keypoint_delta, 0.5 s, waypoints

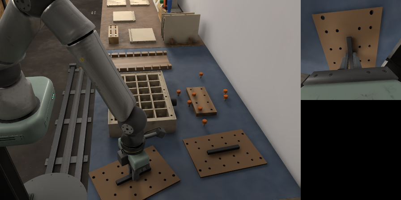R -43 678 511, -1 100 0, 51 0 -86, 14. Base. Camera 1458, 1 60 80, 100 -1 0

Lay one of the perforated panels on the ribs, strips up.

R500469500507500488493500511
